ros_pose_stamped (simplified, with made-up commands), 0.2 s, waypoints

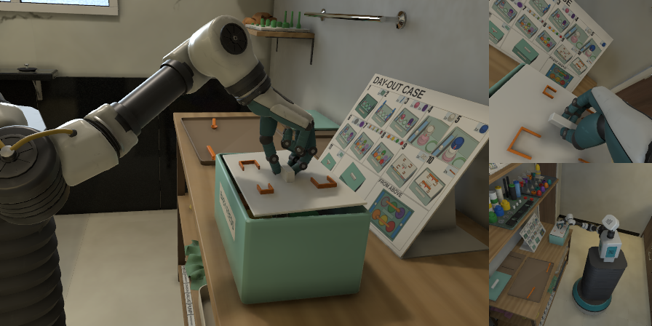R 502 -463 943, 4 -2 -100, 94 -35 5, 10, tips 15 33 125, 25 57 126, 7 59 125, -10 43 56, -22 42 51. Base. Camera 107 -1009 1186, 47 81 -34, 87 -49 4
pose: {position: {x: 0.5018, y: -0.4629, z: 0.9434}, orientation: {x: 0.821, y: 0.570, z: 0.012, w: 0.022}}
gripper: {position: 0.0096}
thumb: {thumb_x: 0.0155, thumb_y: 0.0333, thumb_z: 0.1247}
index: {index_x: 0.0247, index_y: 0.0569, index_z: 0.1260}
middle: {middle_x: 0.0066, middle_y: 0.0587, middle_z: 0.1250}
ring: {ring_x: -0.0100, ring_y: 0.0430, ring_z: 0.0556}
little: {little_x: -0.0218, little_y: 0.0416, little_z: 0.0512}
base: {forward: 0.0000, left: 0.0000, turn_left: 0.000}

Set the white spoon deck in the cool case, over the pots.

pose: {position: {x: 0.5004, y: -0.4603, z: 0.9375}, orientation: {x: 0.821, y: 0.570, z: 0.015, w: 0.016}}
gripper: {position: 0.0000}
thumb: {thumb_x: 0.0190, thumb_y: 0.0452, thumb_z: 0.1216}
index: {index_x: 0.0226, index_y: 0.0480, index_z: 0.1229}
middle: {middle_x: 0.0063, middle_y: 0.0551, middle_z: 0.1233}
ring: {ring_x: -0.0101, ring_y: 0.0433, ring_z: 0.0551}
little: {little_x: -0.0212, little_y: 0.0408, little_z: 0.0521}
base: {forward: -0.0002, left: 0.0000, turn_left: 0.000}
